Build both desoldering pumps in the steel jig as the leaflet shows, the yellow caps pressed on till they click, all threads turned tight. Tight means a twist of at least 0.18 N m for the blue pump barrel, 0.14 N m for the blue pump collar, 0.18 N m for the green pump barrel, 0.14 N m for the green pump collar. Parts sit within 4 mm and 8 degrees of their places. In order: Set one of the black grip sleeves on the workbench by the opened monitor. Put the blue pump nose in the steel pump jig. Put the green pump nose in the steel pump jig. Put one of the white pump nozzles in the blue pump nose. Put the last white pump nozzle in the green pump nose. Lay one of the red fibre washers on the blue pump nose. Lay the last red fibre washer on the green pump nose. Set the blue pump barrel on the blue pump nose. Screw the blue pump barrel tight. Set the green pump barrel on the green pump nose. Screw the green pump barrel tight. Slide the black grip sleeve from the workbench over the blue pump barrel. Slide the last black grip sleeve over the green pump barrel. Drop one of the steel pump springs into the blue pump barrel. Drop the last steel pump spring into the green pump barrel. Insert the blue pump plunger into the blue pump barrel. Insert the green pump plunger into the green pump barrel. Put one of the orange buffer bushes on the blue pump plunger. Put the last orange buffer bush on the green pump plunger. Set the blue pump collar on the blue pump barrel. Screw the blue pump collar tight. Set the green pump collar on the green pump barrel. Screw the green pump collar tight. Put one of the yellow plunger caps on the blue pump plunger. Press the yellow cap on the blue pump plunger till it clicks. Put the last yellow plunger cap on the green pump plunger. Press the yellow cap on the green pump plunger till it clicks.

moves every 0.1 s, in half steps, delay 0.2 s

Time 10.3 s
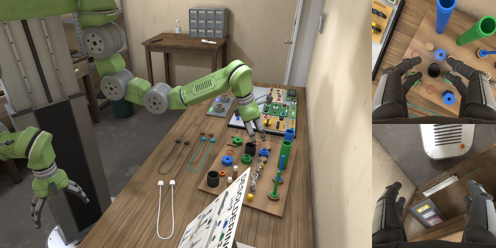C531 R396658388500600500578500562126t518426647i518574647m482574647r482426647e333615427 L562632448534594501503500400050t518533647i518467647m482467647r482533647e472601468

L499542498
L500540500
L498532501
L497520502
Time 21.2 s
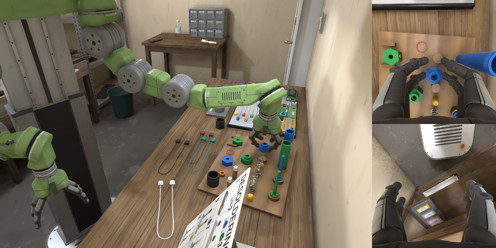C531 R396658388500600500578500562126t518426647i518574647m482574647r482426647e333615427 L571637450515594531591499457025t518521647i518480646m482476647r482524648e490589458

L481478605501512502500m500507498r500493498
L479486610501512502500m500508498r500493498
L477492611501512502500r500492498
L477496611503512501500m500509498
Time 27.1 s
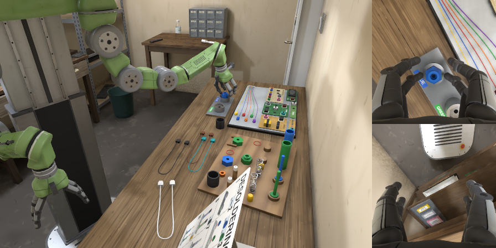C531 R396658389500600500578500562126t518426647i518574647m482574647r482426647e333615427 L553642568527594521561500421053t518535647i518465647m482467646r482533646e473599514

hold
hold
L497474499t500499500i500501500m500501500r500499500
L498452497t500490498i500513498m500514498r500487498
L497442486t500497500i500502500m500502500r500498500
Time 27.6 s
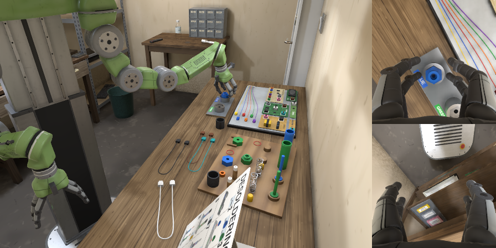C531 R396658389500600500578500562126t518426647i518574647m482574647r482426647e333615427 L553640568527594521561500421053t518535647i518465647m482465647r482535646e473598514

L499448469500504500500t500494499i500509499m500508499r500492499
L499466441501510497500t500503501i500497501m500497501r500503501
L501484415503516496500
L500498397501518497500
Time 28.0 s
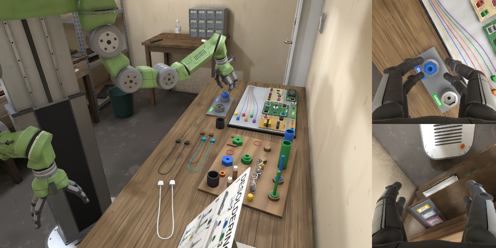C531 R396658389500600500578500562126t518426647i518574647m482574647r482426647e333615427 L553630562529594521559500419040t518528646i518473646m482472646r482528646e473597511

L501500392501518497500t500501500m500498500
L500502390501520497500
L499504388500520496500
L499504388500520496500
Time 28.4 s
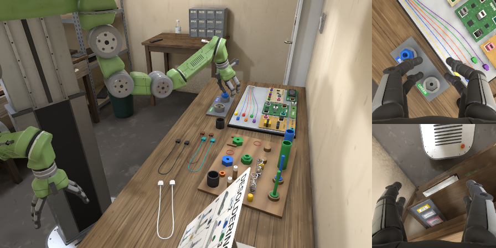C531 R396658388500600500578500562126t518426647i518574647m482574647r482426647e333615427 L554630539534592518547500412046t518531647i518469647m482469647r482531647e467602500

L500502390500520496500
L500502390500520496500
L500502390500520496500
L499502391501520497500
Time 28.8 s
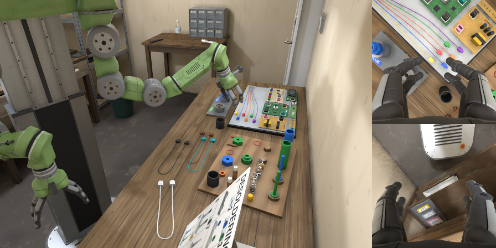C531 R396658388500600500578500562126t518426647i518574647m482574647r482426647e333615427 L554630514539591513533499406046t518531647i518469647m482469647r482531647e462607491

L499502391499520498500
L500502390498520497500
L500502390500520496500
L500502390500520496500
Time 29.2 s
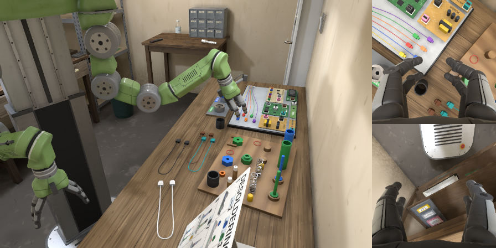C531 R396658388500600500578500562126t518426647i518574647m482574647r482426647e333615427 L555631487543590507517499401046t518531647i518469647m482469647r482531647e459609483

L500502390500518496500
L500500390500520496500
L499500391500520496500
L499502391500520496500
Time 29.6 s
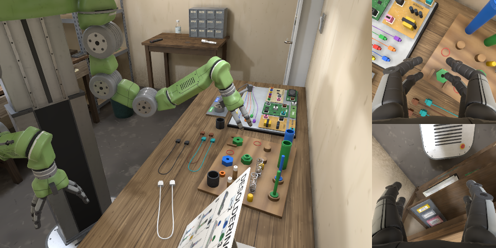C531 R396658388500600500578500562126t518426647i518574647m482574647r482426647e333615427 L555632466546589502504500400046t518531647i518469647m482469647r482531647e458610477

L500504393500520496500
L500502402497518495500
L500504413498516497500
L499510441498512497500
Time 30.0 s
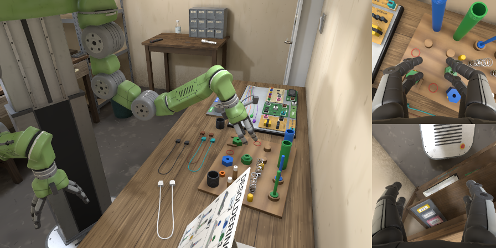C531 R396658388500600500578500562126t518426647i518574647m482574647r482426647e333615427 L555633443549587496490500400046t518531647i518469647m482469647r482531647e459610470

L499514469
L496510489
hold
L498500501
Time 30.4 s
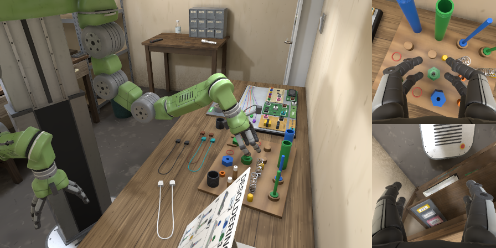C531 R396658388500600500578500562126t518426647i518574647m482574647r482426647e333615427 L556635434550586493485500401046t518531647i518469647m482469647r482531647e459611467

hold
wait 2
L497514504
L497532504
L499542503
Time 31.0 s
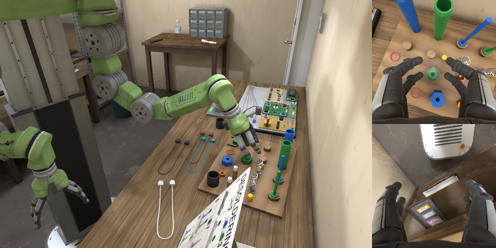C531 R396658388500600500578500562126t518426647i518574647m482574647r482426647e333615427 L556636434550586492485500401046t518531647i518469647m482469647r482531647e459611468

L498542501
L498532501
L498520501
L498508501
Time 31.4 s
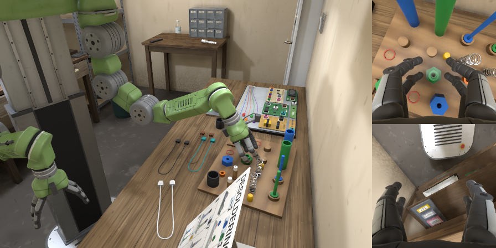C531 R396658388500600500578500562126t518426647i518574647m482574647r482426647e333615427 L556645434549587492485500401046t518531647i518469647m482469647r482531647e457614468

hold
hold
hold
hold
